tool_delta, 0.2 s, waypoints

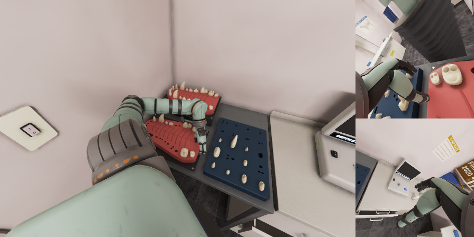R 462 -17 -2, 0 100 0, 85 0 52, 81, tips 13 -10 103, 18 89 104, 3 90 105. L 106 542 358, 0 100 0, -27 0 96, 60, tips 13 -3 104, 20 -75 105, 6 -75 105. Base. Head 58 44. Camera 608, 0 69 72, 100 0 0

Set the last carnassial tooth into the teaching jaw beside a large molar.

R500500500500500500500 L463492497500499466501t500500500i500500500m499500500 B500500500
